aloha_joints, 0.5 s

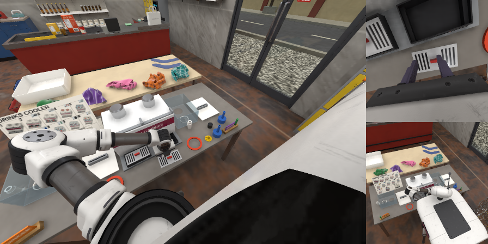R joints -36 98 121 129 116 62 84, 598 -124 61, 18 -1 -98, -8 -100 -1, 48. Torso joints 671. Base. Camera 238 -40 741, 58 -34 -74, -51 -86 0
[-0.634, 1.716, 2.120, 2.257, 2.028, 1.074, 1.469, 0.44, 0.671, 0.000, 0.000, 0.000]

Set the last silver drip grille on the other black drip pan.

[-0.576, 1.684, 2.119, 2.261, 2.049, 1.102, 1.411, 0.44, 0.671, 0.000, 0.000, 0.000]
